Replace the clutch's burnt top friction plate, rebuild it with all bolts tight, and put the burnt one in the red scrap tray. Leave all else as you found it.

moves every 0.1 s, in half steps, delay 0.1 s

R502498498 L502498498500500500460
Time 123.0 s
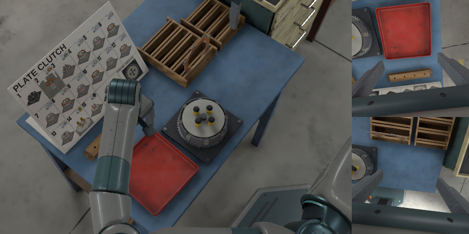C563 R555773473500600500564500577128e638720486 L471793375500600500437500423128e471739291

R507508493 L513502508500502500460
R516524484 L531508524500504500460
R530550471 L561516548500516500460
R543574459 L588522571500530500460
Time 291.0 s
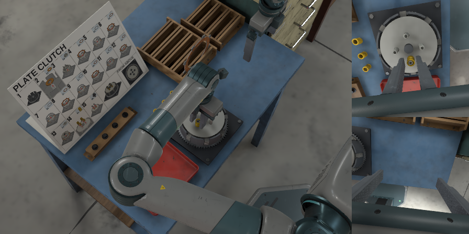C563 R568797460500600500564500577128e647729491 L519823403500600499578500437027e475752331

hold
hold
L500498498500500500486
hold
hold
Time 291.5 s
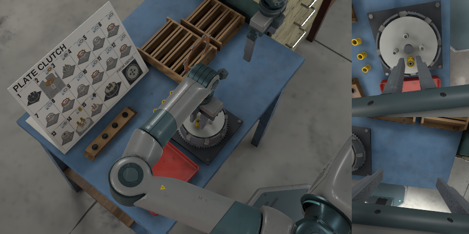C563 R568797459500600500564500577128e647729491 L519823403500600499578500437025e475752331

hold
L500494498
L500470498502500500494
L494442499
L471426505
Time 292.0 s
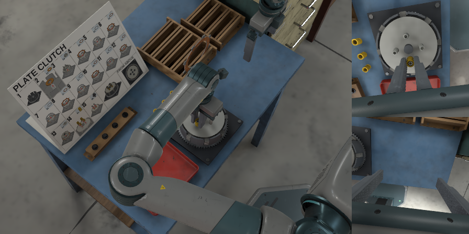C563 R568797459500600500564500577128e647729491 L519822403500600499578500437017e475752331

L440428511
L401458520
L372492527
L355532529e493524489
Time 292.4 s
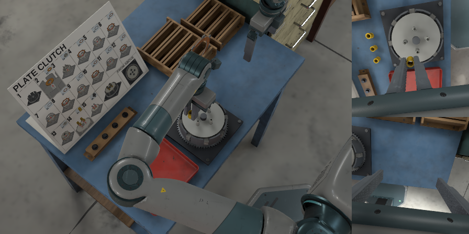C563 R568796459500600500564500577128e647729491 L510811405500600500578500437017e475746328

L357560529
L374592525
L397612520
L430614514
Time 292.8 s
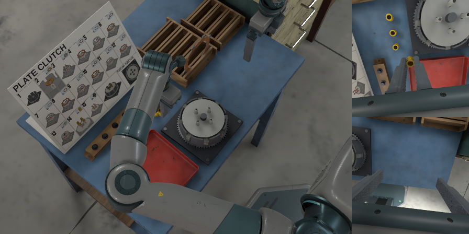C563 R568797459500600500564500577128e647729491 L489817410501600499578499437017e474752326

L461602507
L486578502
L498554500
L500528500
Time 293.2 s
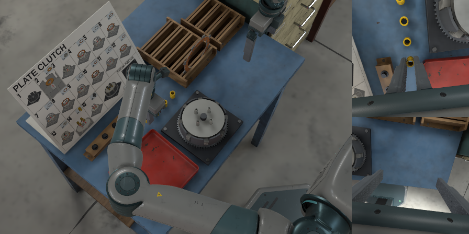C563 R568797459500600500564500577128e647729491 L477837412500600500578500437017e474762327

hold
L500502498
hold
hold
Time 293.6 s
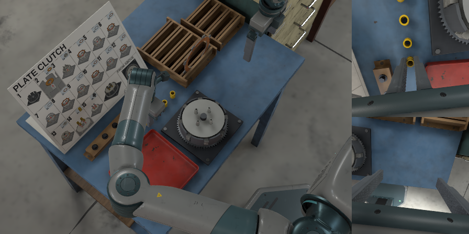C563 R568797459500600500564500577128e647729491 L477841412500600500578500437017e474764327

hold
L502498498500500500510
hold
hold
hold
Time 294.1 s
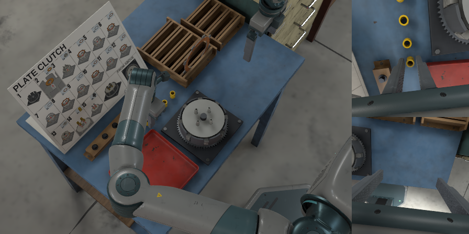C563 R568797459500600500564500577128e647729491 L477841412500600500578500437027e474764327

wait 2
R483504478500502500460 L500482498
R461512453500506500460 L500466496
R433520421500516500460 L498442484500512500500
R412524397500526500460e370480472 L496428465500526500500
